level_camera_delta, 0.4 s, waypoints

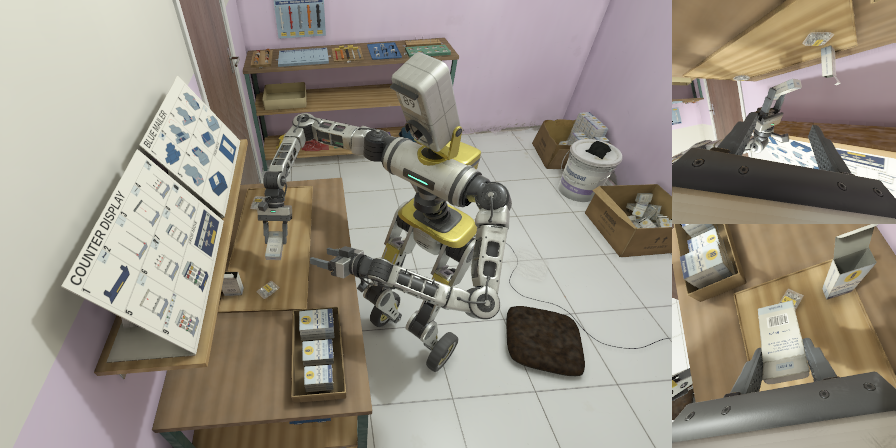R -250 970 939, -4 84 -53, -100 0 7, 51. L -80 912 808, -81 26 52, -58 -32 -75, 72. Base. Camera 1104, -3 69 72, 100 4 0

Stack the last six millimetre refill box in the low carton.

R530480490485540425498 L452510542500503506500 B500500500
